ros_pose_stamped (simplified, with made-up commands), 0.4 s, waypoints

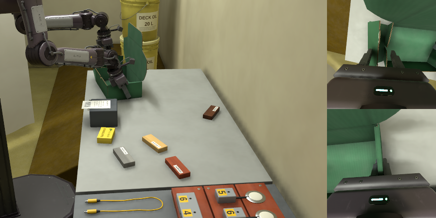R 485 -150 21, 40 -5 -91, -13 -99 0, 9. L 504 122 106, 13 -9 -99, -13 -99 7, 55. Base. Camera -216 -1753 776, 44 79 -43, 88 -48 3
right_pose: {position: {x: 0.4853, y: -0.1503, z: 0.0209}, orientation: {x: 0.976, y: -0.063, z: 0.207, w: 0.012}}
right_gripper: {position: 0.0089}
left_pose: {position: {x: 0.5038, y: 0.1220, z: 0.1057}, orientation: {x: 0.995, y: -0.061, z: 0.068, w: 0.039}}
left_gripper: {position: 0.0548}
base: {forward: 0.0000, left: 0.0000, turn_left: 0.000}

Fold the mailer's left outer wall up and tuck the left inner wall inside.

right_pose: {position: {x: 0.4851, y: -0.1519, z: 0.0083}, orientation: {x: 0.974, y: -0.061, z: 0.215, w: 0.013}}
right_gripper: {position: 0.0054}
left_pose: {position: {x: 0.4983, y: 0.0611, z: 0.1224}, orientation: {x: 0.995, y: -0.060, z: 0.067, w: 0.041}}
left_gripper: {position: 0.0545}
